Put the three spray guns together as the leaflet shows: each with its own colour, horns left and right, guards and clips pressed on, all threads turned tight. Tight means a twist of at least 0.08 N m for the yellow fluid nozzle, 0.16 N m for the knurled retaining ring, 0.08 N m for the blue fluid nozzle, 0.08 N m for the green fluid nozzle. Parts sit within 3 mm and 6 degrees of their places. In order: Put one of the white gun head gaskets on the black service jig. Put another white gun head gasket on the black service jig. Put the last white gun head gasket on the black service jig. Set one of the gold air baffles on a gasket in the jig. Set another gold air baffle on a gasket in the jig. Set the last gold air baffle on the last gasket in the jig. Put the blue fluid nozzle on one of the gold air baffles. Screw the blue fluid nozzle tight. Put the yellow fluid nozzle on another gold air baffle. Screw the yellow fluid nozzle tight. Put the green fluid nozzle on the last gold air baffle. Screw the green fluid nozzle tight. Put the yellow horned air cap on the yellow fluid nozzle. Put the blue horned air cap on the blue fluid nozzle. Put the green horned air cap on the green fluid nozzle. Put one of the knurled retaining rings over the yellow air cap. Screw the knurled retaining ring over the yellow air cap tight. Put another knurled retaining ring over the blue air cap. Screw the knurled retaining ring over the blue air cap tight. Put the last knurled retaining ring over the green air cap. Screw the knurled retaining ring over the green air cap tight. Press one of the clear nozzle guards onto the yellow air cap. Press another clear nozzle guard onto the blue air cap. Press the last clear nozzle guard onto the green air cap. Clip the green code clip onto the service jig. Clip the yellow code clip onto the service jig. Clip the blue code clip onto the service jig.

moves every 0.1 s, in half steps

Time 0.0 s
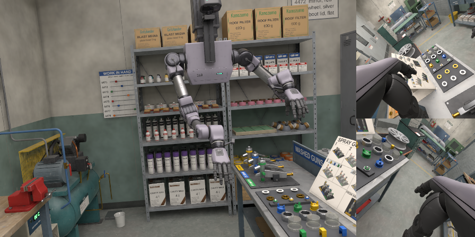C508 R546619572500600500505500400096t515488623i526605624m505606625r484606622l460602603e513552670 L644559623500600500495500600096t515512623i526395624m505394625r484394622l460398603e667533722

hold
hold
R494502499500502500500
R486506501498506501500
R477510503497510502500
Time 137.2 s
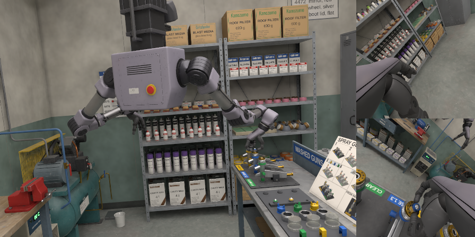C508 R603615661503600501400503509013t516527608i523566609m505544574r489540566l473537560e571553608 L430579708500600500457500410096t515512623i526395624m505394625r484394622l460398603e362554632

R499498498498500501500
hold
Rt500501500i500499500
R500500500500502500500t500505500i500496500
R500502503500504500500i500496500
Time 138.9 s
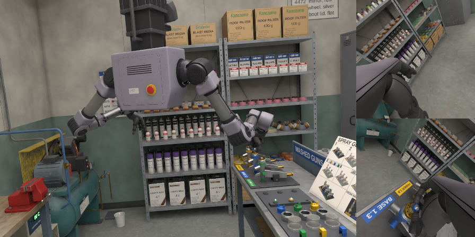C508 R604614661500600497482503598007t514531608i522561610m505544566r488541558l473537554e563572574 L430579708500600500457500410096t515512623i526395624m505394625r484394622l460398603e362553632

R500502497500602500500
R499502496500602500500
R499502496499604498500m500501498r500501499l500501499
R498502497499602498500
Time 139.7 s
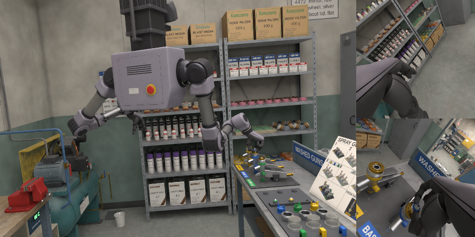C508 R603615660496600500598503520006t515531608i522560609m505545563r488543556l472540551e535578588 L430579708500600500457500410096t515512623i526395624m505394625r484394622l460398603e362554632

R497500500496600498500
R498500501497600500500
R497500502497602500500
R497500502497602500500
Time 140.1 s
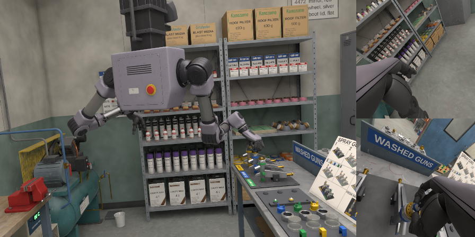C508 R602615660497600502585503448006t514531607i522560609m505545563r488543556l472540551e537571604 L430579708500600500457500410096t515512623i526395624m505394625r484394622l460398603e362554632

R497500502497604500500
R497498502497594500500
R498498501497560500500
R500498500498522501500
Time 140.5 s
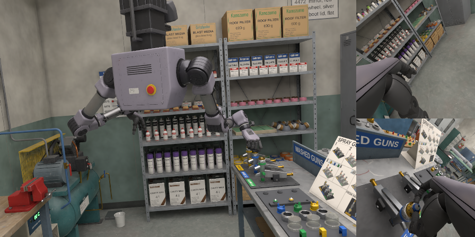C508 R602615660500600503538503407006t514531607i522560609m505545563r488543556l472540551e545561617 L430579709500600500457500410096t515512623i526395624m505394625r484394622l460398603e362554632

hold
hold
R500498500498498501500t502508497i499493496
R500498500498496501500t501503499i500497499
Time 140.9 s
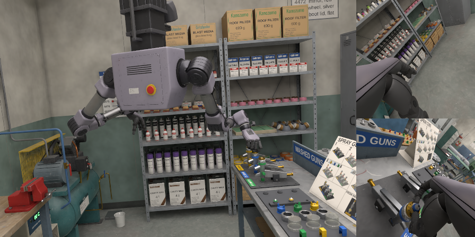C508 R602615660499600503536503407006t515531608i522560609m505545563r488543556l472540551e545560617 L430579708500600500457500410096t515512623i526395624m505394625r484394622l460398603e362554632

R500498500499496498500t500499500i500501500
R500498500499490498500
R503500500500454500500t500499500
R504500499501418502500t500499500i500501500
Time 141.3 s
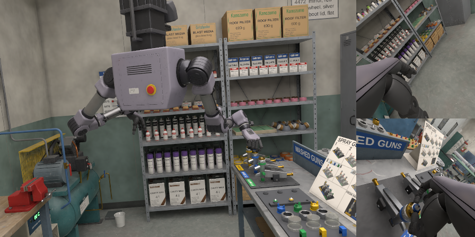C508 R602614660499600502551502414009t515530608i522562609m505545563r488543556l472540551e543563614 L430579709500600500457500410096t515512623i526395624m505394625r484394622l460398603e362553632

R502502496500404500500t500497500i500503500
R503500498500398500500t500497500
R502500499500398500500t499497499
R503500498502400499500t500499500
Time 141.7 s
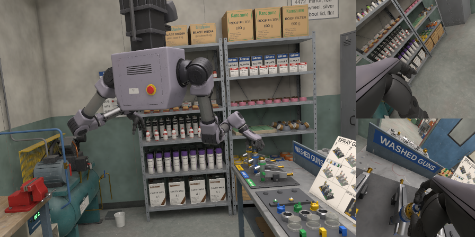C508 R603614660497600500596503471013t514526608i523565609m505545563r488543556l472540551e535574599 L430579708500600500457500410096t515512623i526395624m505394625r484394622l460398603e362553632

R503500500502396499500t500501500i500501500m500499504r500498504l500499503
R504500502502396499500t501501501m500498507r500497506l501498505
R504500502503398500500m500499509r500498507l501498506
R504500502501398502500r500499506l500499505
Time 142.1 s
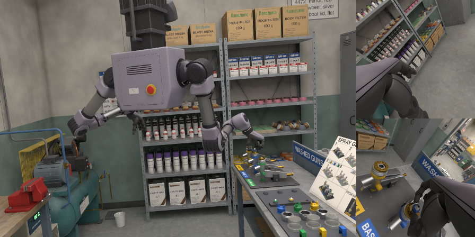C508 R603614660498600498588503547013t515527608i523566610m505543569r489540561l473538556e537579583 L430579708500600500457500410096t515512623i526395624m505394625r484394622l460398603e362553632

R502500503501398502500m500501504r500500504
R501500504501398502500m500500502r500500503l500500502
R501500504501398502500m500500502
R499500506501400502500l500500501
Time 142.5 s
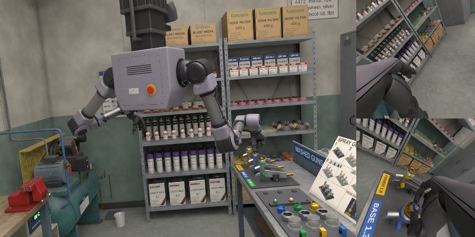C508 R604615660501600497530503595013t515527608i523566610m505543574r489540566l473538559e552577573 L430579708500600500457500410096t515512623i526395624m505394625r484394622l460398603e362553632

R499500506501400504500
R500500503501398504500
R500498503500398503500
R498498504500400503500
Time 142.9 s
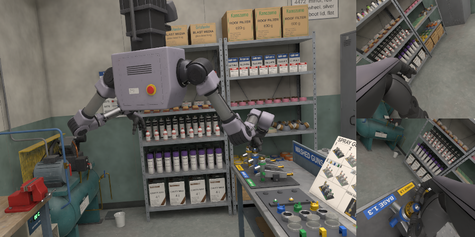C508 R603615661503600497456503590013t515527608i523566609m505543574r489540566l473538559e566569579 L430579708500600500457500410096t515512623i526395624m505394625r484394622l460398603e362553632

R497498502500398503500
R497498502500396503500
R496498501498400504500
R496496501497406502500
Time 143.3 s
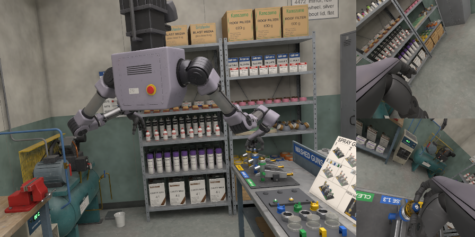C508 R603615662503600500406503535013t515527608i523566609m505543574r489540566l473538559e571559599 L430579708500600500457500410096t515512623i526395624m505394625r484394622l460398603e362554632

R494496499498440501500
R496496501498478501500
R498500497
hold
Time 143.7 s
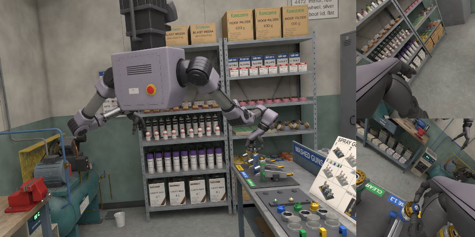C508 R602614662503600501400503508013t515527608i523566609m505543574r489540566l473538559e570553608 L430579708500600500457500410096t515512623i526395624m505394625r484394622l460398603e362554632

Rt500502500i500498500
R500500500498502501500t500505500i499495500
R500502500498504501500
R500502500500504500500i499495500
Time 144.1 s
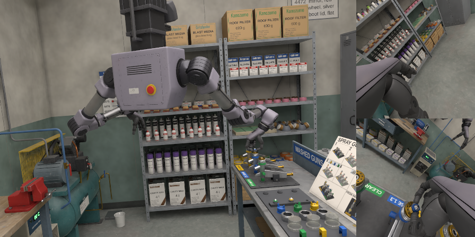C508 R603614662502600500400502510008t515530608i522562610m505543574r489540566l473538559e571553608 L430579708500600500457500410096t515512623i526395624m505394625r484394622l460398603e362554632

R500502500500504500500t500498500i500499500
R500500500500504500500t501502498i500496498m500500499r500500499l500500499
R500500500500510500500t502508496i500492495m500500497r500500497l500500497
R503502500500544500500t501509496
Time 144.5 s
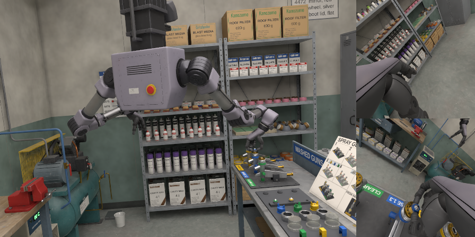C508 R602615662502600500401502514007t515530608i522561609m505543573r489540565l473538558e571554607 L430579708500600500457500410096t515512623i526395624m505394625r484394622l460398603e362554632

R504500499499582498500t501507498i499494497m500500497r500500497
R505500496500598500500t501509497i499491496m500500497r500500497l500500498
R505500496502600499500t501510497i499490496m500500497l500500498
R503500498502602499500t502511496i499489495m500500497r500500497l500500498
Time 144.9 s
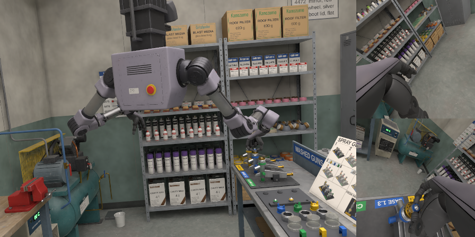C508 R603615662502600498432503573007t515531608i522561609m505544569r489540561l473538555e569565586 L430579708500600500457500410096t515512623i526395624m505394625r484394622l460398603e362553632

R502502496500602500500i499488494m500500497l500501498
R502502496500602500500m500500497r500501497l500501498
R502502496502602499500m500500497r500501497l500501498
R501502494502602499500
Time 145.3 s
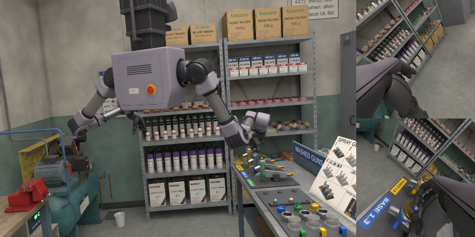C508 R604615661500600497501503600007t515531608i522561610m505544565r488541558l473539553e559574573 L430579708500600500457500410096t515512623i526395624m505394625r484394622l460398603e362553632

R499502496500602500500m500501498r500501498l500501498
R499502496499604498500
R498502497499602498500
R498500497499602498500
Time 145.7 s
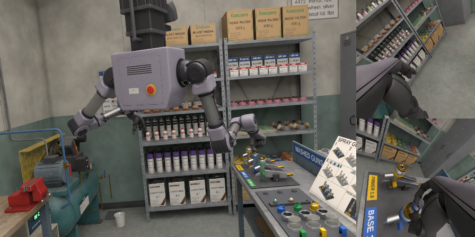C508 R604615660498600499571503571007t515531608i522561610m505545564r488542556l472540551e542579577 L430579708500600500457500410096t515512623i526395624m505394625r484394622l460398603e362554632

R498500497499600498500
R496502498499604498500
R496500498497602500500
R496500501497604500500
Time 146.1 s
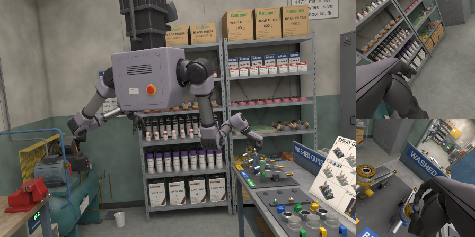C508 R603615659497600501600503503007t515531608i522561610m505545564r488542556l472540551e534577591 L430579708500600500457500410096t515512623i526395624m505394625r484394622l460398603e362554632

R496500501497604500500
R496500501500602500500
R495500504498602501500
R497500505498602501500
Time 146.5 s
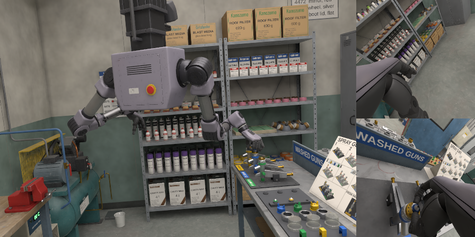C508 R602615660498600502573503432007t514531608i522561610m505545564r488542556l472540551e539568608 L430579708500600500457500410096t515512623i526395624m505394625r484394622l460398603e362554632

R498500504498594501500
R498500504498558501500
R500498503498522501500
hold
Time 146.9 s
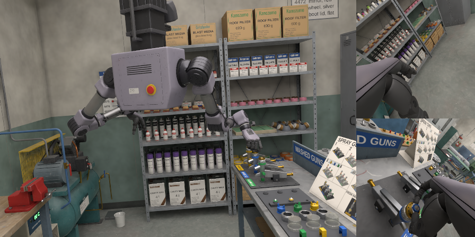C508 R602615660499600502536503407007t514531608i522561610m505545564r488542556l472540551e545560617 L430579708500600500457500410096t515512623i526395624m505394625r484394622l460398603e362554632

hold
R500500503500498500500t502508497i499491495m500500499r500501500
R500500503500496500500t501503499i500497499m500500499r500501500
R500500503500496500500t500499500i500501500m500500501r500499500
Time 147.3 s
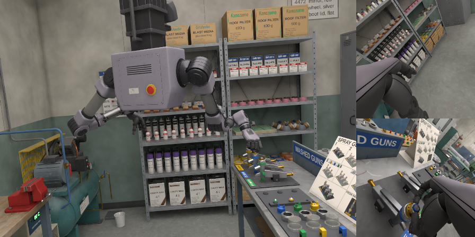C508 R602615660499600502537502407007t514531608i522561610m505545563r488543556l472540551e545560617 L430579708500600500457500410096t515512623i526395624m505394625r484394622l460398603e362553632

R501498502500490500500m500500501r500499500
R502500499500454500500t500499500i500501500
R502500499501418502500t500499500i500501500
R500502497500400500500t500496500i500503500
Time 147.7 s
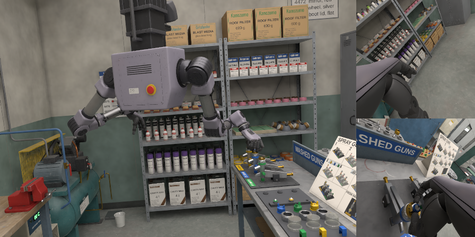C508 R602614660497600502572503431010t514529608i522563610m505545564r488542556l472540551e540566611 L430579708500600500457500410096t515512623i526395624m505394625r484394622l460398603e362554632

R503500498500398500500i500503500
R503500498500398500500t500496500
R504500499502400499500t500499500i500502500m500499502r500499503l500499502
R504500499502400499500t501501500i500501499m500499506r500499505l500499504
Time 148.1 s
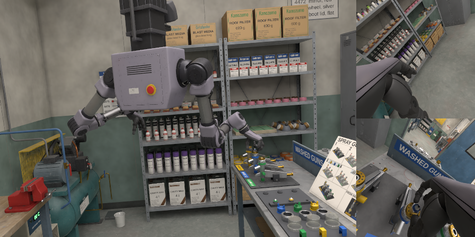C508 R603614660497600500600503499015t514525608i523566610m505544565r488541557l473539552e534576595 L430579708500600500457500410096t515512623i526395624m505394625r484394622l460398603e362553632

R503500500502396499500m500499507r500498506l500499505
R504500502502396499500m500500506r500499506l500499505
R502500503501400502500m500500505r500500505l500499504
R502500503501396502500l500499503
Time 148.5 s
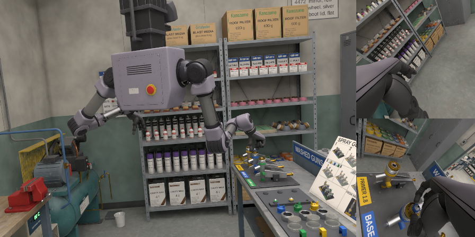C508 R603615660498600497571503570013t515527608i523566609m505543573r489540564l473538558e540579580 L430579708500600500457500410096t515512623i526395624m505394625r484394622l460398603e362553632

R502500503501396502500r500500502
R500500503501400502500l500500501
R501498504501400502500
R501498504501398502500
